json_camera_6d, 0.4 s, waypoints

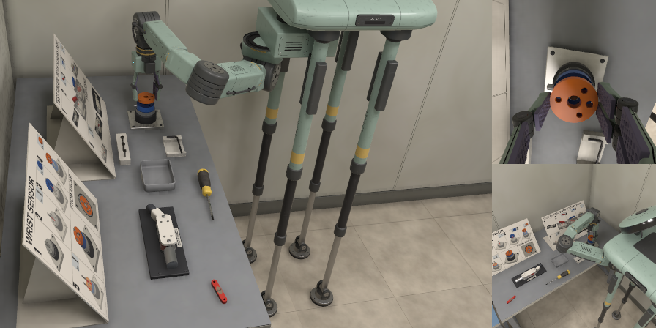R -326 -228 1899, -11 80 59, 91 -15 38, 56. Base. Camera 1075, 11 -80 -59
{"arm": {"position": [-0.326, -0.228, 1.899], "rotation": [-0.398, -0.577, 0.713, 0.910, -0.153, 0.385], "gripper": 0.056}, "base": [0.000, 0.000, 0.000]}

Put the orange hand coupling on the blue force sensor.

{"arm": {"position": [-0.328, -0.224, 1.903], "rotation": [-0.406, -0.576, 0.709, 0.907, -0.159, 0.391], "gripper": 0.048}, "base": [0.000, 0.000, 0.000]}
